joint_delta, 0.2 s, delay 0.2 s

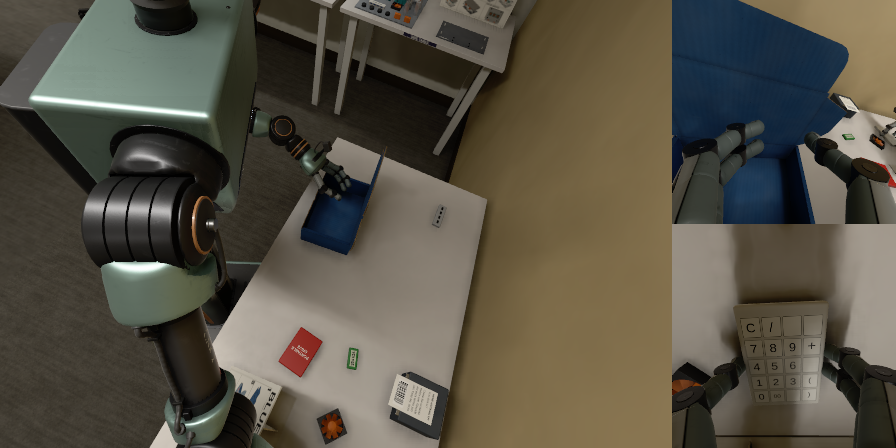R joints 6 41 50 45 -72 83, 339 -590 822, -10 3 -99, -34 -94 0, 81, tips 0 -49 146, 12 49 147, -12 48 147. L joints -46 5 125 66 -32 35, 344 133 1011, 76 -51 -41, -43 -86 27, 43, tips 0 31 145, 12 -29 146, -12 -30 146. Torso joints 892. Base. Camera 217 -404 1753, 13 49 -86, 99 -2 14

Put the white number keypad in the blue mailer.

R401605693604426602485t500517499i500491500m500482499 L500500500500500500501t500500500i500500500m500500500 B500500500
